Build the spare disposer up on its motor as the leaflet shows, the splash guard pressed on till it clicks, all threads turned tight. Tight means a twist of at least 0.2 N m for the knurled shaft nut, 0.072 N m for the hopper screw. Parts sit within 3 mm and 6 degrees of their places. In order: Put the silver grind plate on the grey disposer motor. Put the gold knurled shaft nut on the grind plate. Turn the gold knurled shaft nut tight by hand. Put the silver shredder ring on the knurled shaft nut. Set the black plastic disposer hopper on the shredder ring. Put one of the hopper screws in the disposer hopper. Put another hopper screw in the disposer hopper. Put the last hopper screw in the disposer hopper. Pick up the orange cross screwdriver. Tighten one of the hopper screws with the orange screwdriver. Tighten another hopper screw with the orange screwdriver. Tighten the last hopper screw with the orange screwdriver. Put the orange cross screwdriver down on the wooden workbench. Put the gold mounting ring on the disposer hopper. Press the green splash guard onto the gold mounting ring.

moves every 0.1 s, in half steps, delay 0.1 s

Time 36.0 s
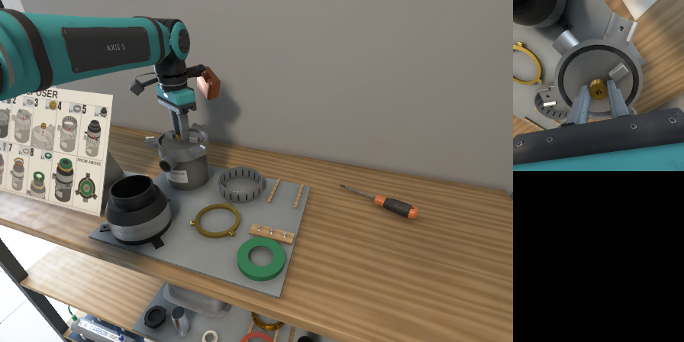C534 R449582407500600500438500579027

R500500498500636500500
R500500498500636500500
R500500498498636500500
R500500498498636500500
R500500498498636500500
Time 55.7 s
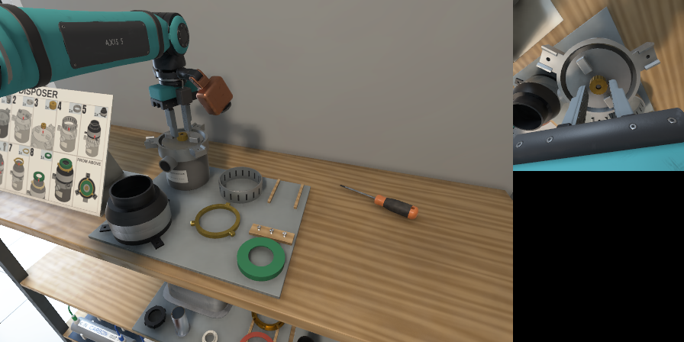C534 R449579407500600500552500586034

R500496498500364500500
R500496498502366500500
R498498498502366500500
R498498498502366500500
R498498498502366500500
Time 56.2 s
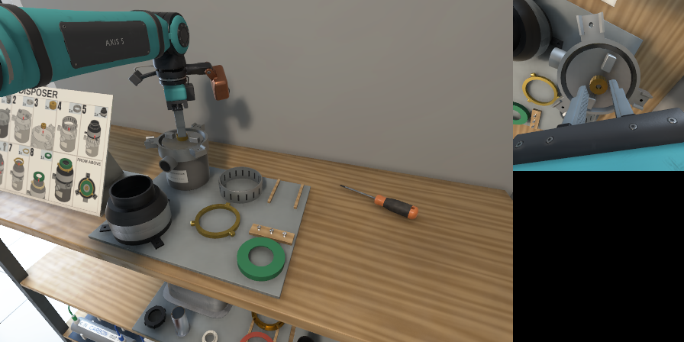C534 R449579407500600500460500592034

R500498498500366500500
R500498498500366500500
R500496498500366500500
R500496498502366500500
R500496498502366500500
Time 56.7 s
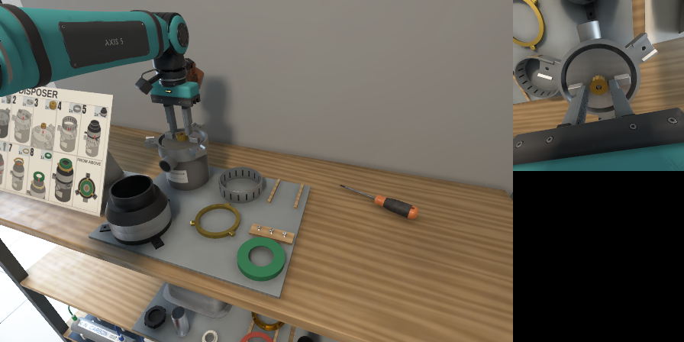C534 R449579407500600500402500520034

R500498498500364500500
R498500498500364500500
R498510498500364502500
R498518498500372502500
R500518498500408500500
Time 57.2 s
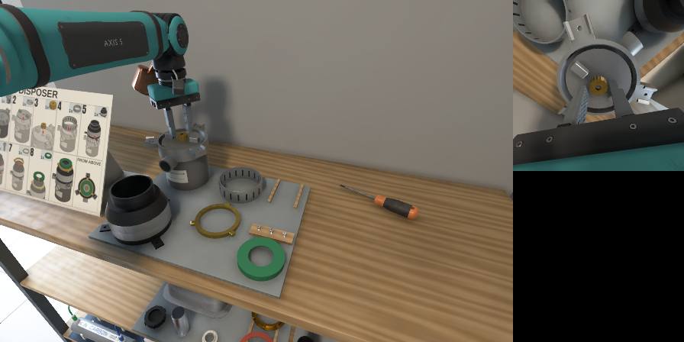C534 R449580407500600500427500431034

R500512498500450500466
hold
hold
hold
R500498498500508500500
R500498498500544500500
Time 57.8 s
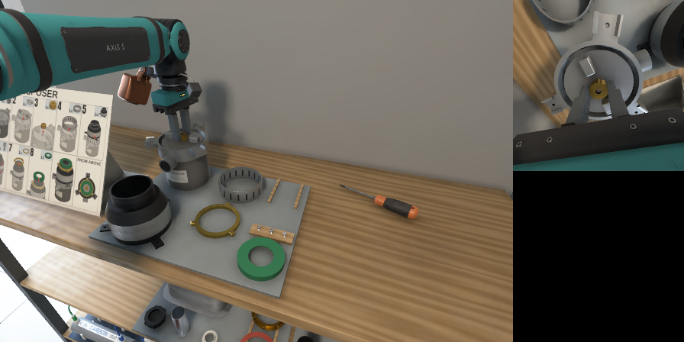C534 R449582407500600500452500412027

R500498498500584500500
R500498498500618500500
R500498498500630500500
R500498498500634500500
R500498498500634500500
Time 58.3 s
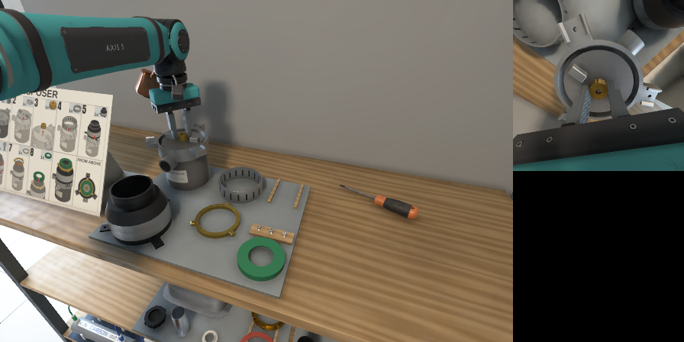C534 R449582407500600500413500450027

R500498498500634500500
R500498498500634500500
R500498498500634500500
R500498498500636500500
R500498498500636500500
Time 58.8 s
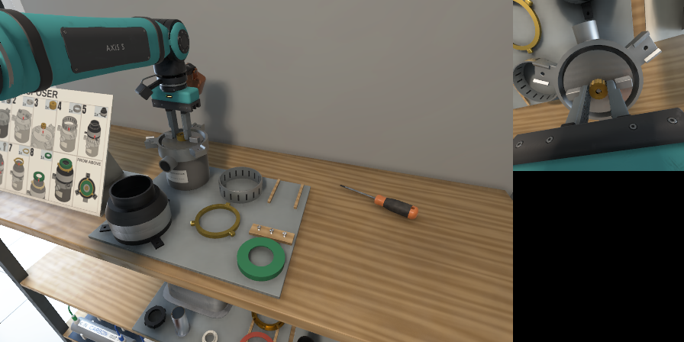C534 R449582407500600500409500542027

R500498498500636500500
R500498498500634500500
R500498498500634500500
R500498498500634498500
R500498498500634498500
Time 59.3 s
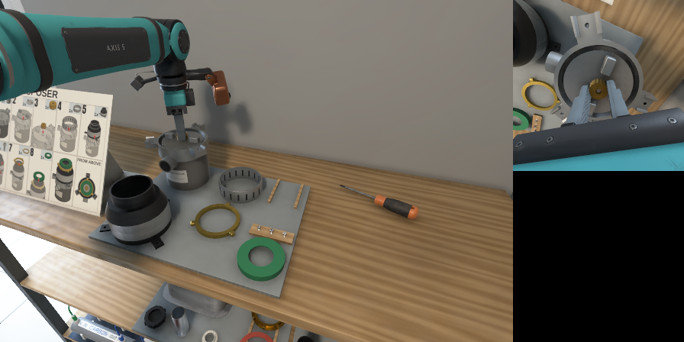C534 R449582407500600500482500598027

R500498498500634500500
R500498498500634500500
R501498496500634500500
R501498496500628500500
R501498496500592500500
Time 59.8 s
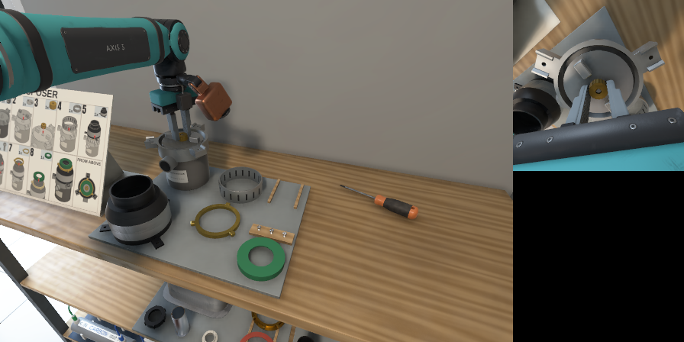C534 R449582407500600500570500572027

R501498496498552500500
hold
hold
hold
hold
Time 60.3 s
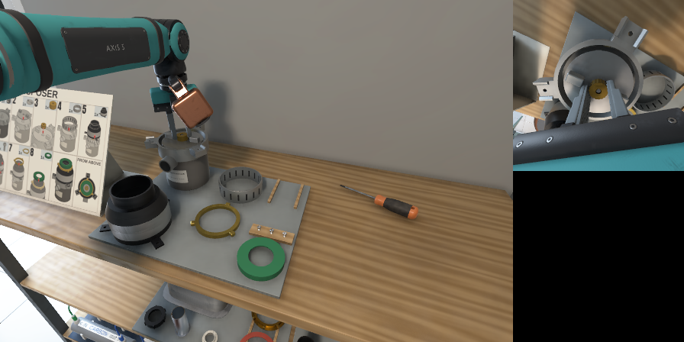C534 R449582407500600500593500537027

R501498496500498500510
R501498496500498500507
hold
hold
R500490500500478500500
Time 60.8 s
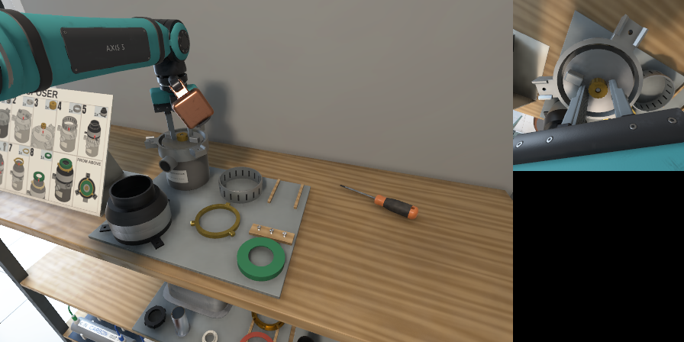C534 R450582407500600500593500538034

R500480500500436500500
R500474498500398500500
R498480498500374500500
R498490498500368500500
R498496498500366500500
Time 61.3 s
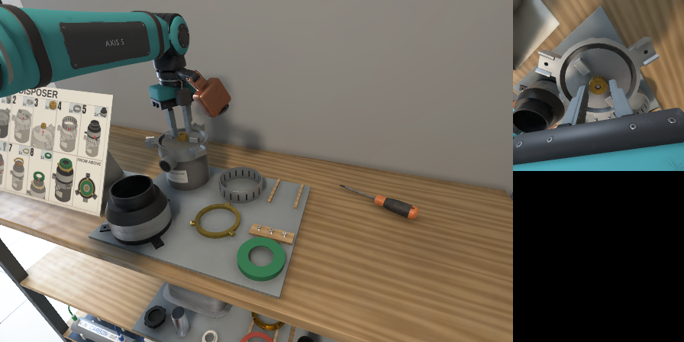C534 R450579407500600500560500580034

R500498498500366500500
R500496498502364500500
R500496498502364500500
R498496498502364500500
R498498498502366500500
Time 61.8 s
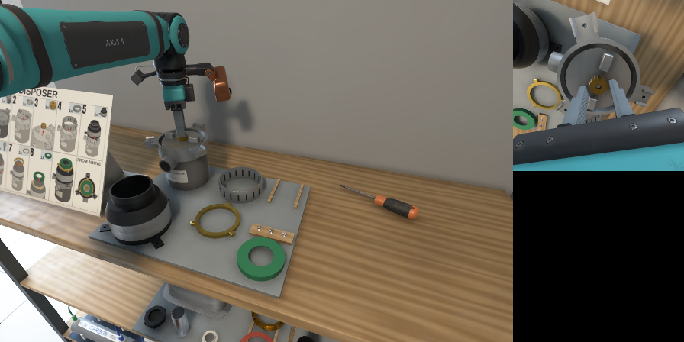C534 R450579407500600500468500595034

R498498498500366500500
R500498498500366500500
R500498498500366500500
R500498498502366500500
R500498498502366500500
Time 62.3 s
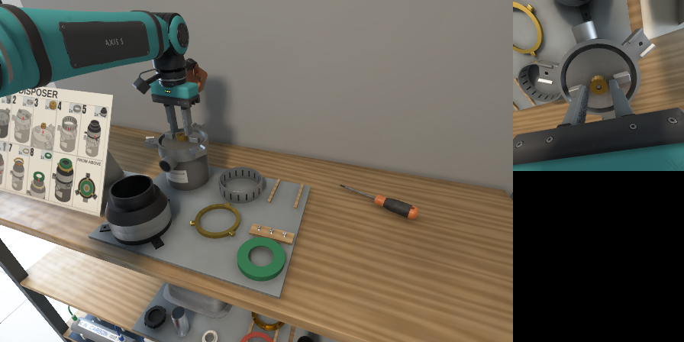C534 R449579407500600500404500529034

R500496498500366500500
R498498498500366500500
R498504498500366502500
R498516498500366502500
R500518498500388500500
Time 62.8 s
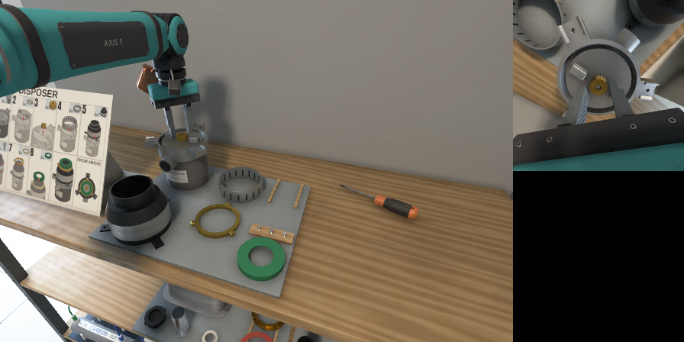C534 R449580407500600500421500439034

R500516498500428500500
R500506498500468500466
hold
hold
hold
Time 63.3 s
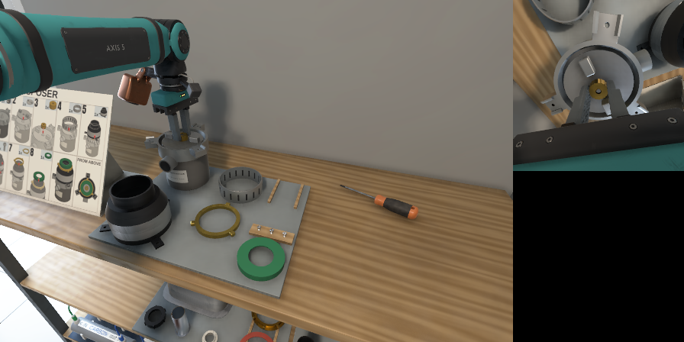C534 R449582407500600500452500412026

R500498498500524500500
R500498498500564500500
R500498498500602500500
R500498498500626500500
R500498498500632500500
R500498498500634500500
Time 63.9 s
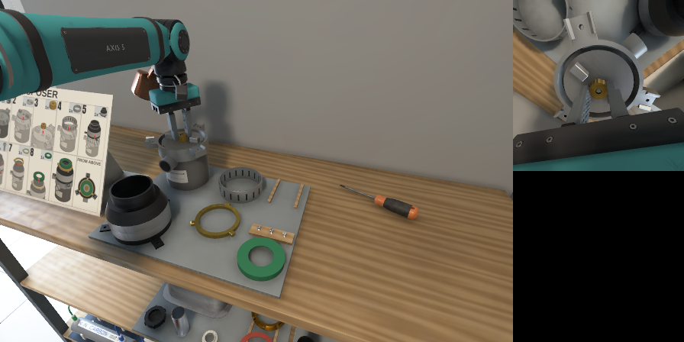C534 R449582407500600500418500442026

R500498498500634500500
R500498498500634500500
R500498498500636500500
R500498498500636500500
R500498498500636500500
